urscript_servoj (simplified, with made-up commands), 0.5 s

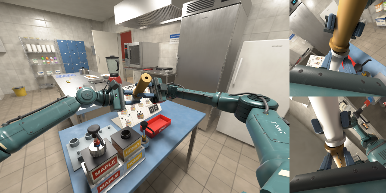R joints 100 60 -102 81 20 79 30, 475 -202 366, -15 96 24, -62 10 -78, 34. L joints 86 6 -74 71 118 -32 -89, 537 -212 307, 13 -97 -22, -63 9 -77, 33. Torso joints 332. Base. Camera 112 -42 497, 83 -42 -38, -45 -89 0
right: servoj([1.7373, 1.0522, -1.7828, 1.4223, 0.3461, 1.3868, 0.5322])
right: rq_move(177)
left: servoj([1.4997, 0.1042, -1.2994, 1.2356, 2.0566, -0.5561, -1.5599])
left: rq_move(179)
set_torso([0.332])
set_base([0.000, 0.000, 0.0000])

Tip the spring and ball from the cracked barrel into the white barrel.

right: servoj([1.8150, 1.0204, -1.8766, 1.3827, 0.3997, 1.4071, 0.7883])
right: rq_move(255)
left: servoj([1.5209, 0.1317, -1.3578, 1.2877, 2.0903, -0.4999, -1.2852])
left: rq_move(254)
set_torso([0.330])
set_base([0.000, 0.000, -0.0001])
